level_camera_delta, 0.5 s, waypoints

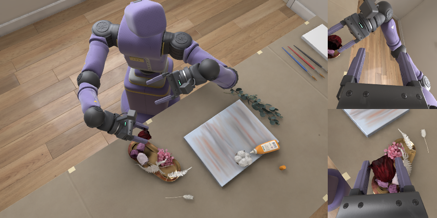R -48 777 275, 84 53 -12, -2 -19 -98, 42. L -13 643 366, -92 29 -27, -40 -56 73, 56. Camera 906, 2 90 43, 100 -2 0

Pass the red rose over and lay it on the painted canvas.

R449435522487484468499 L472513467536483493500
